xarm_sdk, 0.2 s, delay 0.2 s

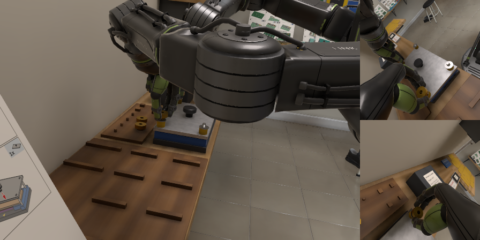R 485 -148 79, 1 -1 -100, 37 -93 1, 21, tips 14 27 124, 24 62 125, 6 63 125, -10 43 56, -22 42 51. L 484 36 78, -1 0 -100, 32 95 0, 20, tips 17 -28 125, 24 -62 126, 6 -64 125, -10 -43 56, -22 -42 51. Base. Camera 330 717 327, 15 -92 -35, -98 -20 10
right.set_servo_cartesian([485.1, -148.0, 79.0, 179.2, -0.1, 21.6])
right.set_gripper_position(184)
right.move_thumb(14.0, 26.9, 124.0)
right.move_index(24.2, 62.1, 125.3)
right.move_middle(6.3, 63.2, 124.8)
right.move_ring(-10.1, 43.1, 55.9)
right.move_little(-21.8, 41.6, 50.7)
left.set_servo_cartesian([483.6, 36.3, 77.6, -179.9, -0.3, 161.4])
left.set_gripper_position(175)
left.move_thumb(16.5, -28.1, 124.5)
left.move_index(23.8, -62.1, 125.6)
left.move_middle(6.4, -63.6, 125.1)
left.move_ring(-10.0, -43.0, 55.9)
left.move_little(-22.0, -42.0, 50.7)
base.move(0.0, 0.0, 0.0)

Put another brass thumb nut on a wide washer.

right.set_servo_cartesian([485.9, -148.0, 77.5, 179.7, 0.1, 34.4])
right.set_gripper_position(305)
right.move_thumb(14.7, 21.4, 124.0)
right.move_index(24.3, 71.0, 125.3)
right.move_middle(6.3, 70.2, 124.7)
right.move_ring(-10.1, 42.6, 58.9)
right.move_little(-21.3, 40.1, 54.2)
left.set_servo_cartesian([485.3, 34.5, 77.0, -180.3, -0.3, 173.0])
left.set_gripper_position(297)
left.move_thumb(15.6, -21.8, 124.1)
left.move_index(23.8, -70.9, 124.9)
left.move_middle(6.4, -70.4, 125.1)
left.move_ring(-10.0, -41.5, 59.8)
left.move_little(-21.5, -40.5, 53.7)
base.move(0.1, 0.0, 0.0)
